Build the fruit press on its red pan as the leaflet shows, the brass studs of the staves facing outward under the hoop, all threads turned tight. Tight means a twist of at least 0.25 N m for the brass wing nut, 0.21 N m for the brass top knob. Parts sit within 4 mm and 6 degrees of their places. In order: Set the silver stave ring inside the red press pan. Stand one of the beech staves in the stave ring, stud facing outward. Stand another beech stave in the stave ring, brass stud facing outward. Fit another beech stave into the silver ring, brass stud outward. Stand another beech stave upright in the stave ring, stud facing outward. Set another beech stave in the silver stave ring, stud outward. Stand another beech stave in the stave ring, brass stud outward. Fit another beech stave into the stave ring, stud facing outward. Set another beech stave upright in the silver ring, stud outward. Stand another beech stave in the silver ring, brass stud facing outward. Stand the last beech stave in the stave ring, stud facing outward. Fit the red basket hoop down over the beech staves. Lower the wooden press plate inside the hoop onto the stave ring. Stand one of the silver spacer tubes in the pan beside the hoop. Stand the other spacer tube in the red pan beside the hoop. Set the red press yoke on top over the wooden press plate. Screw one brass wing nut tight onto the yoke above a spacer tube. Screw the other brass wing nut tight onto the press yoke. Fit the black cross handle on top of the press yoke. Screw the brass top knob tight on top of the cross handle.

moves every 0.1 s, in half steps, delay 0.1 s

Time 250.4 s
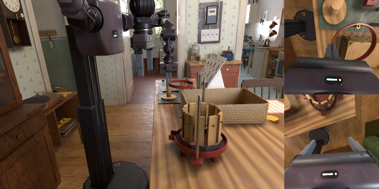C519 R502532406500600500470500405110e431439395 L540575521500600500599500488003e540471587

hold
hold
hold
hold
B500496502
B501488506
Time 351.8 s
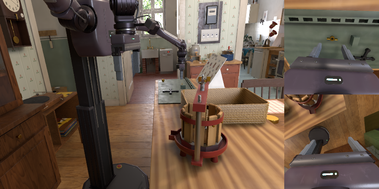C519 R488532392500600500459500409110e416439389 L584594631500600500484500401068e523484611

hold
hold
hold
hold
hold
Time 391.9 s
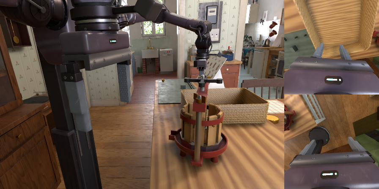C519 R483532318500600500458500409110e412438316 L584571501499600499465499406052e524472533

L524538617501482498500e492530510
L511540619503484499500
L501542617501486498500
L486542616500488500500
L474546614500490500500
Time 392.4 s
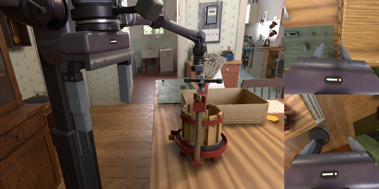C519 R483532318500600500458500409110e412438316 L588582531500600500479500402052e522477536

L467544599
L464540583
L471528558e494520506
L479518535e497516503
L488508517e500508500
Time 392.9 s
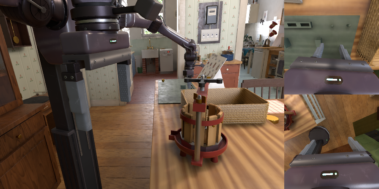C519 R483532318500600500458500409110e412438316 L580593554500600499482499402052e519482538

hold
hold
hold
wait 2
L497496497
L496496494
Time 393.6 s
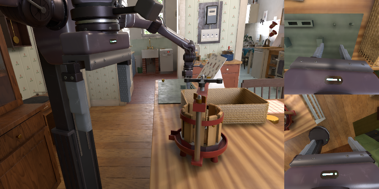C519 R483532318500600500458500409110e412438316 L580594555500600500482500402052e518483539

hold
hold
hold
B499502501
B498508504
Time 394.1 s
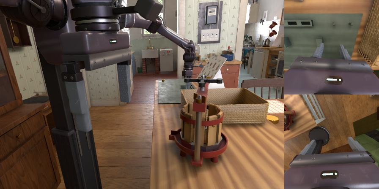C519 R483532318500600500458500409110e412438316 L579594554500600500482500402052e518483539

B496517508
B494525512
B492532515
B490539518
B488545521
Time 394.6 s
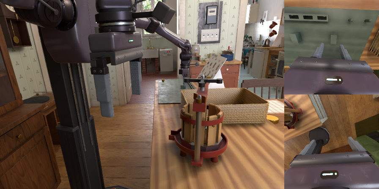C519 R492532336500600500463500407110e421438330 L576594577500600500487500401052e515483559

B487549524
B487552525
B486554526
B485555526
B485555526
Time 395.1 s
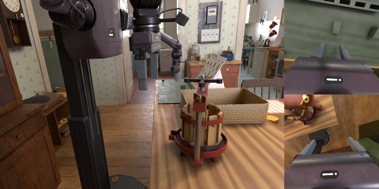C519 R506532373500600500472500404110e436438360 L566594620500600500496500400052e507483596

B486553526
B487551525
B488547523
B489542520
B491536517
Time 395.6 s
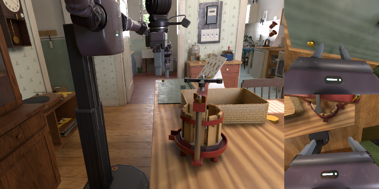C519 R516532409500600499481499402110e447438389 L553594661500600499505499400052e497483631

B492530514
B494523511
B496515507
hold
hold
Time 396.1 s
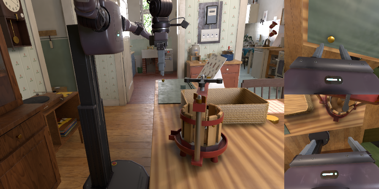C519 R518532423500600499485499401110e451439400 L547594676500600499509499400052e492483644

hold
hold
hold
hold
hold
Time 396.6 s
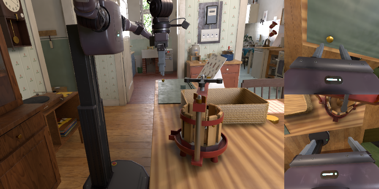C519 R519532421500600500485500401110e451438400 L547594675500600500509500400052e492483644

hold
hold
hold
R497500497 L500510500
L503528503
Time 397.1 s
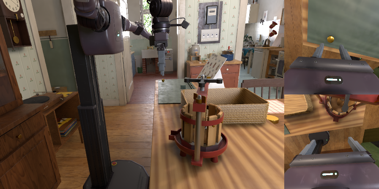C519 R519532422500600500485500401110e451438400 L547594675500600500509500400052e492483644

L503548503
L503558503
L501550503
L500534500
L497514497
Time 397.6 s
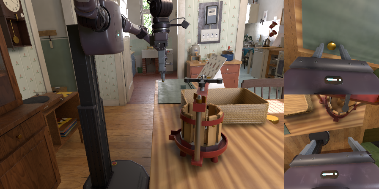C519 R519532422500600500485500401110e451438400 L548608677499600499509499400052e499491639

L497502497
hold
hold
L498498499500500500460
L496498499500500500460
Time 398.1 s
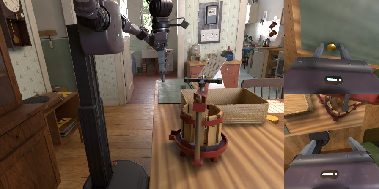C519 R518532422500600500485500401110e451438400 L548609676500600499509499400052e500493638

L496496499500500500460
hold
hold
L497498497500500500463
hold
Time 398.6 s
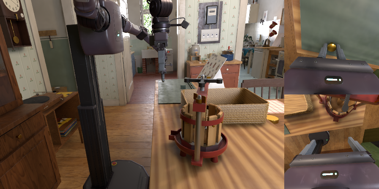C519 R518532422500600500485500401110e451438400 L548609677500600499509499400029e500493638

hold
L499496497
L499484496
L501470492
L508464471501494498500
L516460444500488500500
L526456420500482500500
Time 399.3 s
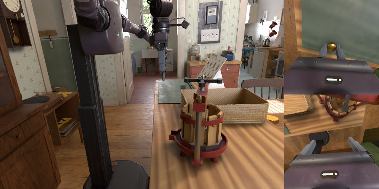C519 R519532422500600500485500401110e451438400 L550604674500600499511499401028e498489640

L532452403500476500500
L536448392500474500500
L535448389500474500500
L532450391499470502500
L529450389499466502500
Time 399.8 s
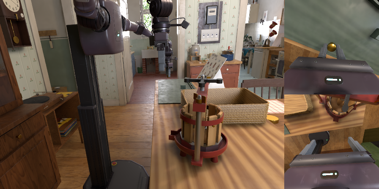C519 R519532422500600500485500401110e451438400 L559592647500600500532500405028e495482643

L523450387500456500500e526490488
L517452387500444500500e529490485
L507452386500432500500e527492484
L499452383500424500500
L497452384500422500500
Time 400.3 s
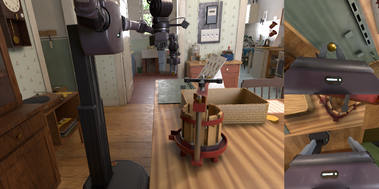C519 R519532422500600500485500401110e451438400 L564577613500600500577500436028e501480639

L498452385500424500500
L502450386498426499500e551484463
Re508494503 L503450389497428501500e557462452
L504454399499434502500e557452446
L503458414500442500500e548454447
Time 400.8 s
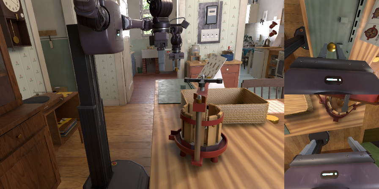C519 R519532422500600500485500401110e451438400 L565565584500600500600500495028e511476631

L501468437500462500500e534462459
L501480462500482500500e525472466
L499490485500492500500e513484481
hold
L497498501498500499500
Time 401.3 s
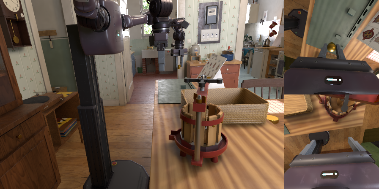C519 R518532421500600500485500401110e450438400 L566558569500600501597500526028e519466622

hold
B500499499
B502494491
B505485477
L498498495 B507474461
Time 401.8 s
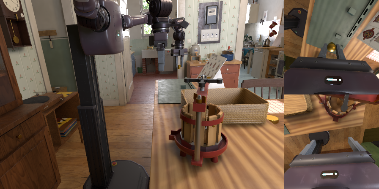C519 R518532421500600500484500401110e449438399 L566558568500600499597500525028e520466620

B509464448
B511457439
B512454434
B511454433
B510457436
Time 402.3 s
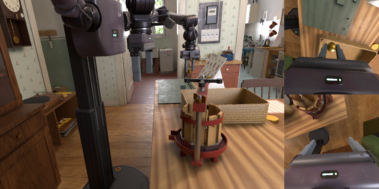C519 R497533384500600500464500407110e425439378 L574558518500600500600500504028e539466580

B509462444
B508470455
B506480469
B503491485
hold
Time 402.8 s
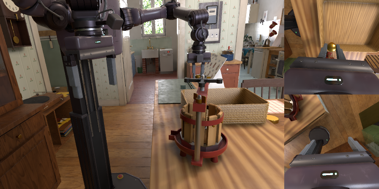C519 R468532355500600500447500415110e398438363 L570557471501600500599500485028e549466540

hold
hold
hold
hold
hold
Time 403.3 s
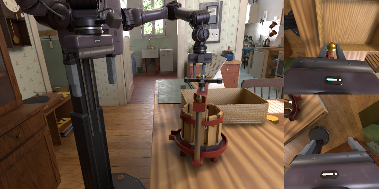C519 R469532356500600500446500416110e397438363 L571558472500600499599500485028e550466539

hold
hold
hold
L494488492500490500500e503486480
L491476471500476500500e504472465
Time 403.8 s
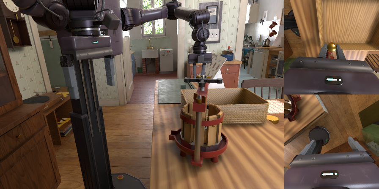C519 R468532355500600500446500416110e397438363 L571558471500600500599500484028e550466538

L485460448500458500500e504462448
L480450431500438500500e501456437
L479446422500424500500e498454429
L477446420500420500500e494458421
L475446408500432500500e486458408
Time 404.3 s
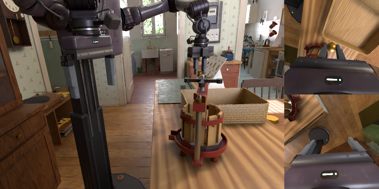C519 R468532355500600500446500416110e397438363 L567547456500600500595500531028e550456525

L472448394500446500500e478462395
L469448389500460500500e468464387
L471448386498468499500e461474389
L471450386498472499500e449480386
L470454392500474500500e439488385
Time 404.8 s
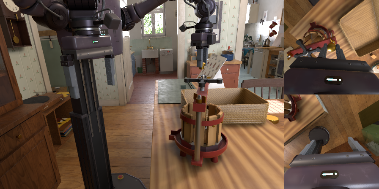C519 R468532355500600500446500416110e397438363 L559533426500600500569500572028e542445497

L475460408498478499500e442502399
L481472428498482499500e449514416
L488492457498490499500
L492506480498496499500
L498508499
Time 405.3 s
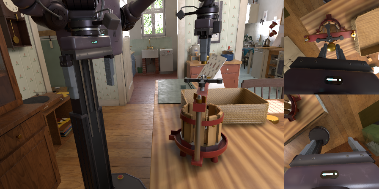C519 R468532355500600500446500416110e397438363 L553525402500600500554500584028e528445474

L501502504
hold
hold
hold
hold
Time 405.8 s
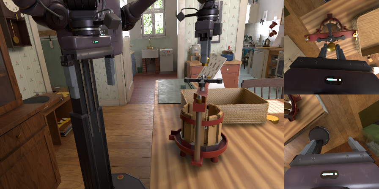C519 R468532355500600500446500416110e397438363 L553526401500600500554500584028e528446473

L499500508
L500500511
hold
hold
L496498505
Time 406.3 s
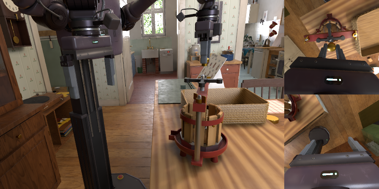C519 R468532355500600500446500416110e397438363 L553526402500600500554500584028e529446474

hold
L496502505
L497516503
L495528502
L493532502
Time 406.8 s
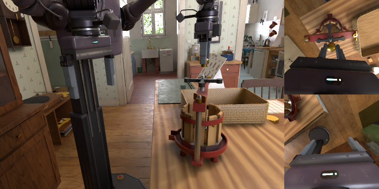C519 R468532355500600500446500416110e397438363 L553528401500600500554500584028e529447473

L493528502
L495518502
L497510503
L498508506
L498508506
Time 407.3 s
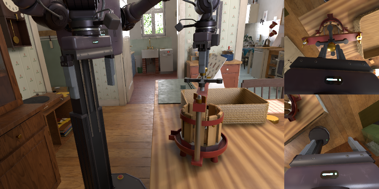C519 R468532355500600500446500416110e397438363 L552534401500600500554500584028e530450473

hold
hold
hold
L498502506
L498506506500508500500
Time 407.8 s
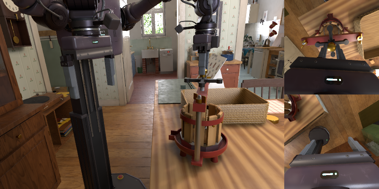C519 R468532355500600500446500416110e397438363 L552536401500600500554500584028e531451473

L499504504500548500500
L496502505500592500500e482482490
L496502505500612500500
L496502505500614500500
L496502505500616500500e492498493
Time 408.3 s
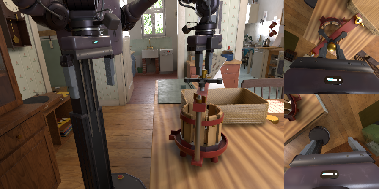C519 R468532355500600500446500416110e397438363 L552536401500600500595500531028e529447473

L496502505500616500500e498510493
L496502505500616500500e498508493
L496502505500616500500e496504492
L497502508500616500500e498506493
L497502508500616500500e498508493
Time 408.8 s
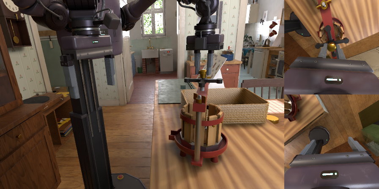C519 R468532355500600500446500416110e397438363 L552536401500600500571500429028e528446473

L497502508500614500500e496506492
L497502508500614500500e498506493
L498502506500616500500e498508493
L498502506500616500500e496506492
L498502506500614500500e496506492
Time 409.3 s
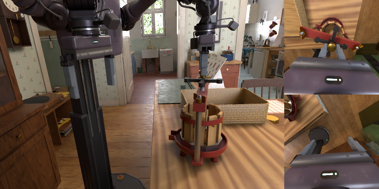C519 R468532355500600500446500416110e397438363 L552536401500600500470500405028e528446473

L498502506500616500500e498506495
L498502506500616500500e498508493
L498502506500616500500e498508493
L498502506500614500500e496506492
L498502506500614500500e496506492
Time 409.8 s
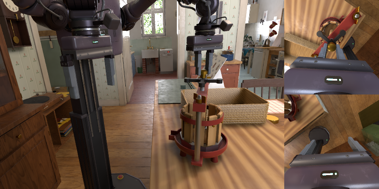C519 R468532355500600500446500416110e397438363 L552536401500600500401500483028e528446473

L498502506500616500500e496506492
L498502506500616500500e497508490
L498502506500616500500e495506490
L498502506500616500500
L499502504500616500500
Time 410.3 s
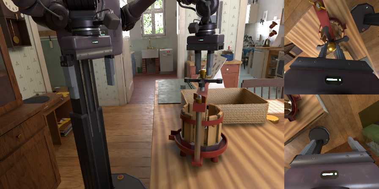C519 R468532355500600500446500416110e397438363 L552536401500600500440500580028e528446473

L499502504500614500500
L497502503500612500500
L496502505500606500500
L498502506500568500500
L498502506502526501500
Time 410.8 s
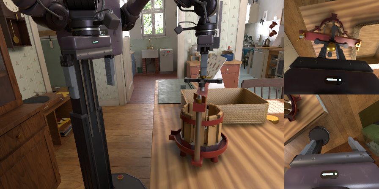C519 R468532355500600500446500416110e397438363 L552536401500600500539500592028e521439472

hold
hold
L498502506500500500511
hold
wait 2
L499500504500494500500
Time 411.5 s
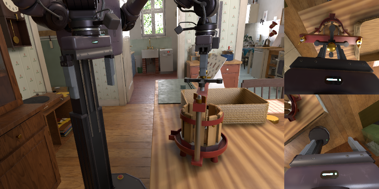C519 R468532355500600500446500416110e397438363 L552537401500600500541500591039e521438471

L499498504500456500500
L499498504500410500500
L498500506500390500500
L499500504500386500500
L498498506500386500500e524538498
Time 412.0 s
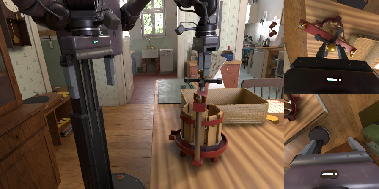C519 R468532355500600500446500416110e397438363 L552537401500600500486500599039e524441472

L498498506500386500500
L500498506500386500500
L498500506501386498500
L496500505501386498500
L497498503500386500500e505522493
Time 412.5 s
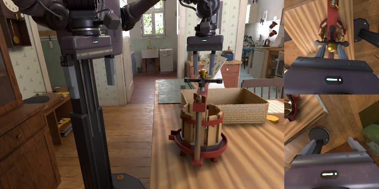C519 R468532355500600500446500416110e397438363 L552537401500600500405500532039e530450473

L499498504500386500500e496508492
L498500506500386500500e496502494
L496498505500386500500e496502494
L499498504500386500500e498510493
L499498504500386500500e498510493
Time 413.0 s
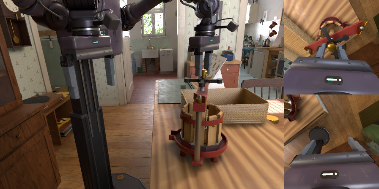C519 R468532355500600500446500416110e397438363 L552537401499600500428500430039e531451473

L499500504501386498500e496506494
L497498503501386498500e493502491
L497498503500386500500e494502494
L499498504500384500500e494502494
L501500504500384500500e494504492
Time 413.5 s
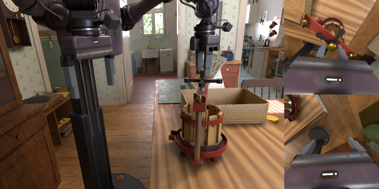C519 R468532355500600500446500416110e397438363 L551537401500600500529500404039e531452473

L499500504500386500500e496508492
L499500504500386500500e496508492
L501498504500386500500e494504492
L501498504500386500500e493502491
L498498506500386500500e494504492
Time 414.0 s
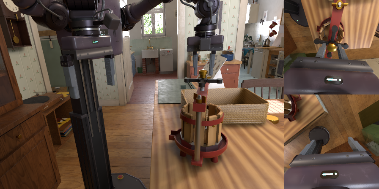C519 R468532355500600500446500416110e397438363 L552537401500600500600500493039e531452473

L498498506500384500500e494504492
L498500506500384500500e497510490
L500500506500386500500
L500500506500394500500e503522492
L501500504500400500500
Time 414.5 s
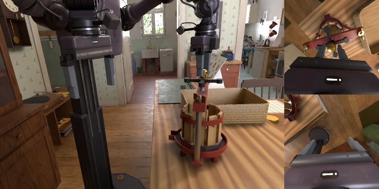C519 R468532355500600500446500416110e397438363 L552537401500600500560500580039e532454473

L499498504500426500500
L496498505500466500500
hold
hold
hold
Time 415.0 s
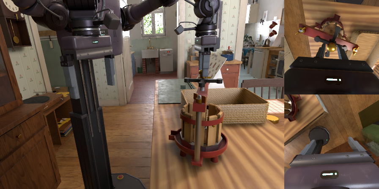C519 R468532355500600500446500416110e397438363 L552537401500600501511499599039e532456472

L500500506500500500461
hold
hold
hold
hold
